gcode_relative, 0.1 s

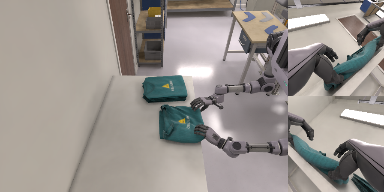R 458 -98 849, 71 46 -53, 45 30 84, 55, tips 15 12 124, 24 81 125, 5 83 125, -14 82 122, -35 81 110. L 453 86 850, 71 -46 -53, -45 29 -84, 55, tips 15 -12 124, 24 -83 126, 5 -81 125, -14 -81 122, -35 -80 109. Base. Camera 665 864 1868, 12 -73 -67, -99 -11 -6

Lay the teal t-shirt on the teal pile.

T1 G91 G1 X-0.8 Y-0.7 Z-0.8 A-0.3 B0.4 C-0.2 S46.4
T1 M100 (index) -0.1 -2.0 0.0
T1 M100 (middle) 0.0 -1.7 0.0
T1 M100 (ring) 0.2 -2.1 0.0
T1 M100 (little) 0.3 -1.5 0.0
T2 G91 G1 X-0.6 Y0.8 Z-0.8 A0.4 B0.2 C-0.1 S46.2
T2 M100 (thumb) 0.0 -1.5 0.0
T2 M100 (index) 0.3 2.1 0.0
T2 M100 (middle) 0.0 1.6 -0.1
T2 M100 (ring) 0.1 1.6 0.0
T2 M100 (little) 0.3 1.7 0.0
